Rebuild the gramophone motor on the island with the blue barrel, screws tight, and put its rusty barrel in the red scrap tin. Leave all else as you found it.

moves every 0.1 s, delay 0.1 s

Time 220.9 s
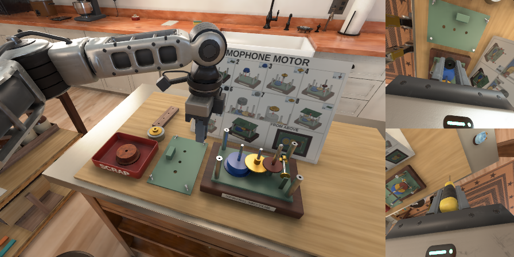C541 R617538284502600501584499446029e626513218 L516581329499600500530500595025e442533320 E518541

L549501490
L542501491
L532502494
L519502496
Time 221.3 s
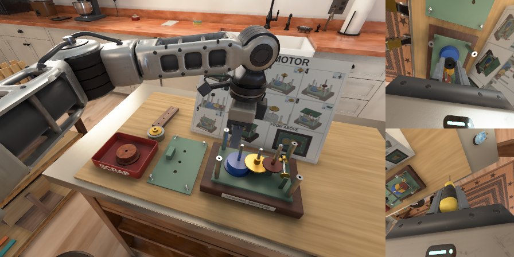C541 R617538284501600501584499446029e626513218 L531581326499600500530500595025e459533320 E518541

L508501498
hold
hold
L499503501
L499506502
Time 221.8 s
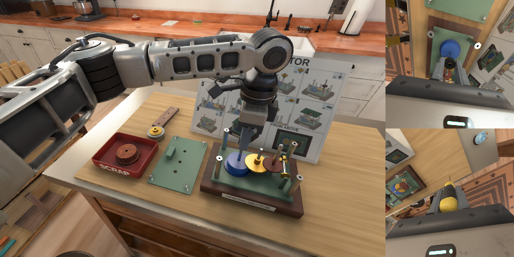C541 R617538284501600501584499446029e626513218 L533582325500600500530500595025e461533320 E518541

L499508501e499501500
L500508500
L500505500
hold
